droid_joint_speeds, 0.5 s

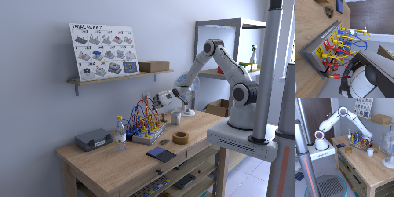R joints 23 44 97 -78 -69 -4, 752 -53 141, 80 13 -58, -16 99 0, 0, tips 25 55 154, 26 76 156, 9 64 89, -14 61 79, -31 59 72. Torso joints 554. Base. Camera -306 1176 641, 65 -72 -25, -74 -67 0

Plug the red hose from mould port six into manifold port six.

[-0.13, 0.51, -0.93, -0.31, -0.54, 0.55, 1.00, 0.001, 0.004, -0.002, 0.001, -0.004, -0.002, 0.000, 0.000, 0.000, 0.000, 0.000, 0.000, 0.000, 0.000, 0.000, 0.000, 0.000, 0.000, 0.000]
